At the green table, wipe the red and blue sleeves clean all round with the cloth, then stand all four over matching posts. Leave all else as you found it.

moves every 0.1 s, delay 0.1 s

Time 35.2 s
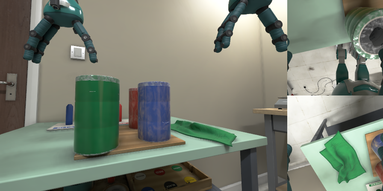C497 R564468314500600500400500495126t500425646i512574647m488574647e619437270 L451474320499600501600501505126t500575645i512426647m488426647e394432273 E497497

hold
R500498500 L500498500
R500493499e500499504 L500493499e499503505
R500486499e501496505 L500486499e498502508
R500480500501500500500e500490504 L500480500501500500500e499495507
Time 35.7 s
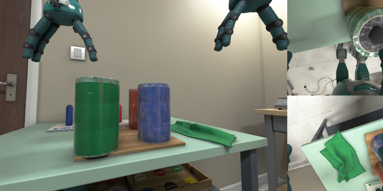C497 R564468314500600500400500495126t500425646i512574647m488574647e619438271 L451474319499600501600501505126t500575645i512426647m488426647e394435274 E497497

R500475499e499485504 L500475500e501490505
R500470499e497482503 L500470499e503487504
R500475500e498482501 L500475499e503486502
R500480500501500500500e499483500 L500480500e502486501
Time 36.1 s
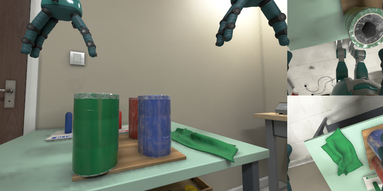C497 R564465312500600501400500494126t500425646i512574647m488574647e619441271 L451471318499600502600500505126t500575645i512426647m488426647e395440275 E497497

R500479499e499481498 L500479500501500500500e502483499
R500480499e499481498 L500480499e502483498
R500481499e499480497 L500481499e502483498
R500480499e499479496 L500480499e502481497
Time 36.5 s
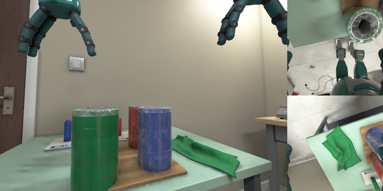C497 R565466311500600502400500494126t500425646i512574647m488574647e618443269 L451471316499600502600500505126t500575645i512426647m488426647e396442274 E497497

R500478499e498478496 L500477499e503480496
R500478499501500500500e498477495 L500478499e504480495
R501479500e498476493 L500479500501500500500e504479494
R500479500e496475492 L500479500e506478492
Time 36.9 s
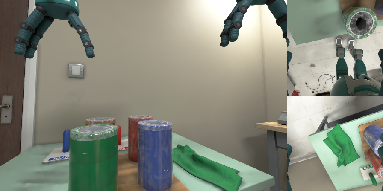C497 R565468309500600503400500494126t500425646i512574647m488574647e618445266 L451473315499600503600500505126t500575645i512426647m488426647e397446271 E497497

R500482500e495478493 L500482500e507480493
R500485501499500500500e494481494 L500486501499500500500e508485493
R500490503e494483493 L500490502e509486492
R500497504499500500500e494490496 L500498504499500500500e508493495
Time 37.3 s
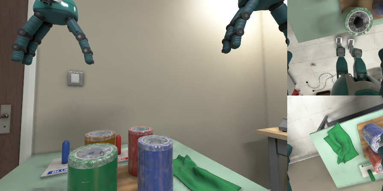C497 R565473308500600502400500494126t500425646i512574647m488574647e616448262 L451478314499600503600500505126t500575645i512426647m488426647e400450266 E497497

R500504504498500499500e496501502 L499506504498500500500e505503501
R500505503
hold
hold
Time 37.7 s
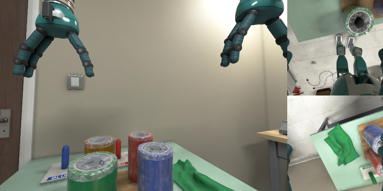C497 R565478309501600499400501494126t500425646i512574647m488574647e614451261 L451484315499600500600501505126t500575645i512426647m488426647e402453265 E497497

hold
E500516
hold
hold
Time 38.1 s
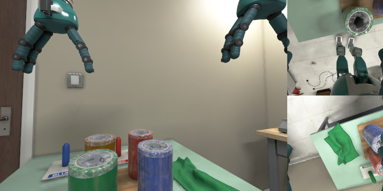C498 R565477309501600500400501494126t500425646i512574647m488574647e614450261 L451483314499600500600501505126t500575645i512426647m488426647e402452265 E497498

hold
hold
hold
E500504
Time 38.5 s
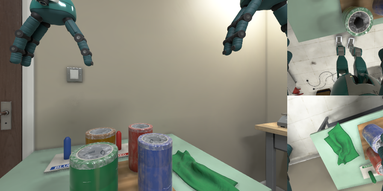C500 R565476308501600500400501494126t500425646i512574647m488574647e614449261 L451482314499600501600501505126t500575645i512426647m488426647e402452265 E497500

E501524
E502554
E502584
E503598
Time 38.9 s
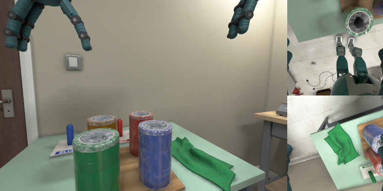C508 R565473307501600500400501495126t500425646i512574647m488574647e614445259 L452479313499600501600501504126t500575645i512426647m488426647e402448264 E497508

E503591
E502564
hold
hold
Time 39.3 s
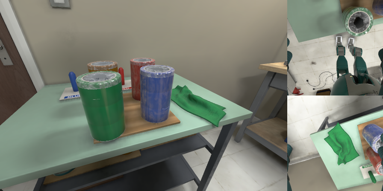C528 R566463306501600500400501496126t500425646i512574647m488574647e614436258 L453469314499600501600501503126t500575645i512426647m488426647e403439265 E498528

hold
hold
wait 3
B504498497
B514493490
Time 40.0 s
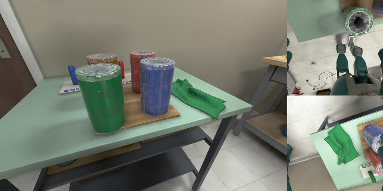C530 R566462306501600500400501496126t500425646i512574647m488574647e614435258 L453468314499600501600501503126t500575645i512426647m488426647e403438265 E498530

B527487481
B539481473
B547477467
B552474464
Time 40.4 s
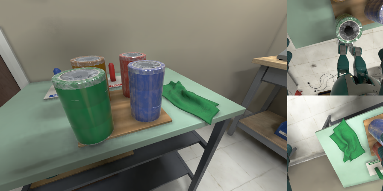C530 R566462306501600501400501496126t500425646i512574647m488574647e615435259 L453468314500600501600500503126t500575645i512426647m488426647e403438266 E498530

B553473463
B552474463
B547476466
B539480472
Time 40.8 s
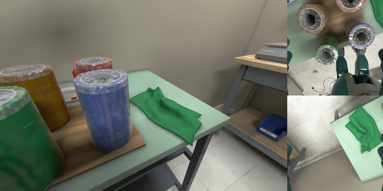C530 R566462306501600500400501496126t500425646i512574647m488574647e614435258 L453468314499600501600501503126t500575645i512426647m488426647e403438265 E498530

B530486479
L499498496 B518492487
hold
hold
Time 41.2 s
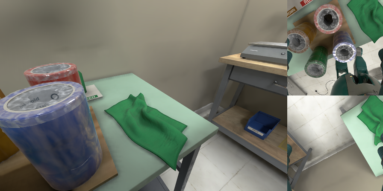C530 R566462307500600500400500496126t500425646i512574647m488574647e614435257 L453468314499600500600501503126t500575645i512426647m488426647e402438265 E498530

hold
hold
hold
hold
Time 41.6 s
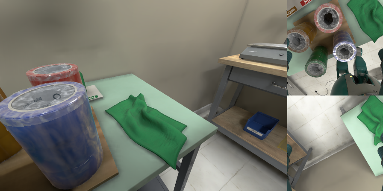C530 R566462306501600501400501496126t500425646i512574647m488574647e615435258 L453468314500600501600500503126t500575645i512426647m488426647e403438266 E498530

hold
hold
hold
hold
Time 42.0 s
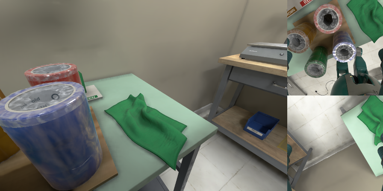C530 R566462306501600500400501496126t500425646i512574647m488574647e614435258 L453468314499600501600501503126t500575645i512426647m488426647e403438266 E498530

R495506501500499500500t500506500i500494500m500494500e499498500
R488513501500497500500t500512500i500488500m500488500e497495500
R479523502500494500500t500511500i500489500m500489500e494495503
R471532504500492500500t500510499i500490499m500490499e491500509
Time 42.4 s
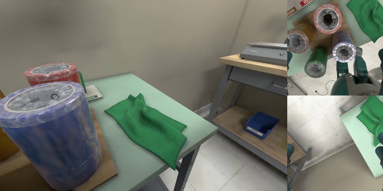C530 R564465307501600500400501494119t500431646i512567647m488567647e614434258 L453468314499600501600501503126t500575645i512426647m488426647e403438265 E498530

R466540506500491500500t500507500i500489500m500489500
R463544506500490501500t500506500i500489500m500489500
R462544505500490501500t500505500i500488500m500488500
R462544505500490500500t500506500i500489500m500489500
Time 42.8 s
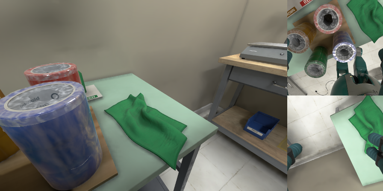C530 R549481309501600500402501481095t500442646i512554647m488554647e608437264 L453468314499600501600501503126t500575645i512426647m488426647e403438266 E498530

R462543505500490500500t500507500i500496500m500496500
R461544505500490501500t500508500i500496500m500496500
R462544506500490501500t500509500
R462544506501490501500t500504500i500493500m500493500
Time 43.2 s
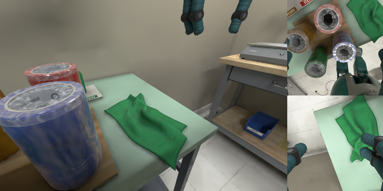C530 R532501311501600500406501466079t500449646i512545647m488545647e598445275 L453468314499600501600501503126t500575645i512426647m488426647e403438266 E498530

R462544505501490501500t500500499i500499500m500499500
R462544505500490500500t500502500
R463543505500491500500t500508499i500495499m500495499
R466539505501491501500t500518498i500486498m500486498
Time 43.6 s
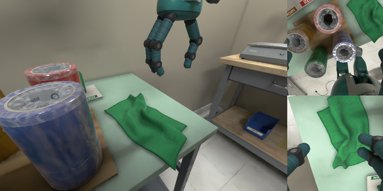C530 R515521313501600500412500452072t500453645i512542647m488542647e584456283 L453468314499600501600501503126t500575645i512426647m488426647e403438266 E498530

R474531504501493501500t500501500i500501500m500501500
R482521502500495500500t500495501
R491510501t500491501
hold
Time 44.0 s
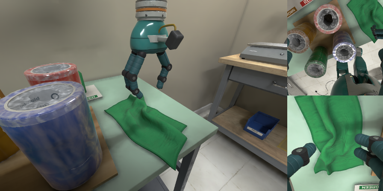C530 R503534315500600500418500443061t500460645i512539646m488539646e572464286 L453468314499600501600501503126t500575645i512426647m488426647e403438266 E498530

R500500500
Ri500501500m500501500
R500501500 L500500500
R500507500
R501515500
